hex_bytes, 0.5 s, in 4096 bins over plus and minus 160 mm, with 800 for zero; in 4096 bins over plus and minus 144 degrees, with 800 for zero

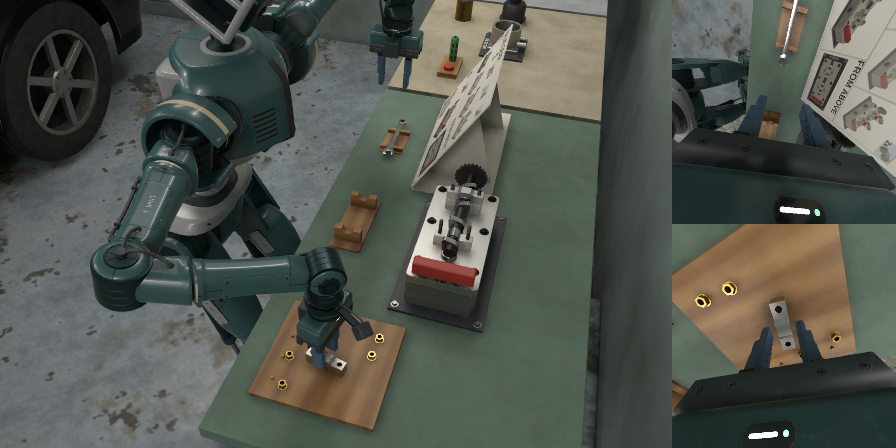R -20 934 713, 0 100 1, -50 1 -86, 33. L 132 741 1343, -1 100 0, 95 1 -31, 47. Base. Camera 1823, 0 66 75, 100 0 0

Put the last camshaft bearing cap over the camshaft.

7FF802853800800800EA1800800800800800800939800800800
